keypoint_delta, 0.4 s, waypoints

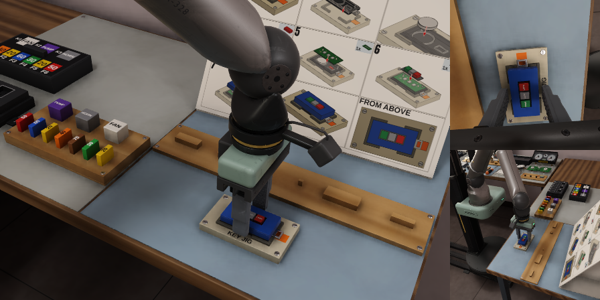R 50 476 483, 0 100 0, -49 0 -87, 47. Camera 510, 2 61 79, 100 -3 0

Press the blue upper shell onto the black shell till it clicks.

R500481500
